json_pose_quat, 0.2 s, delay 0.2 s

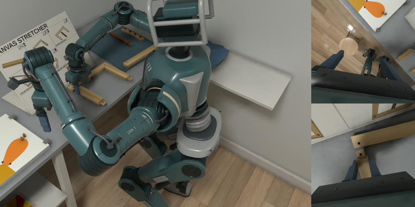R 454 28 836, 0 0 -100, -28 -96 0, 31. L 329 381 1072, 0 0 -100, 26 -97 0, 110. Base. Camera -139 901 1772, 18 -69 -70, -95 -31 6
{"right": {"position": [0.454, 0.028, 0.836], "rotation": [0.002, 0.990, -0.143, 0.003], "gripper": 0.031}, "left": {"position": [0.329, 0.381, 1.072], "rotation": [0.002, -0.992, -0.130, 0.001], "gripper": 0.110}, "base": [0.000, 0.000, 0.000]}

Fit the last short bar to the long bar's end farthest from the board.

{"right": {"position": [0.454, 0.027, 0.814], "rotation": [-0.001, 0.990, -0.143, -0.004], "gripper": 0.000}, "left": {"position": [0.330, 0.381, 1.072]}}
